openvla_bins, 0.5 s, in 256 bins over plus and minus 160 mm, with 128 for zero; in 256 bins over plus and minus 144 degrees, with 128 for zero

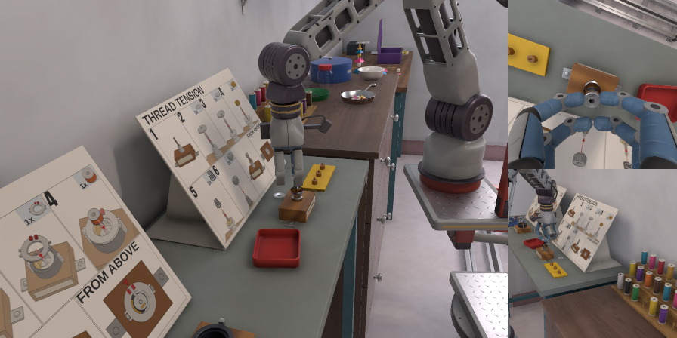R 74 27 916, 7 91 42, 0 42 -91, 17, tips 18 -16 131, 18 16 131, -18 9 128, -18 -8 127. Base. Camera 484, -7 -91 -41

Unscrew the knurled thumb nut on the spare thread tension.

136 133 117 124 77 105 3 128 128 128 128 128 128 128 127 127 128 128 128 128 128 128
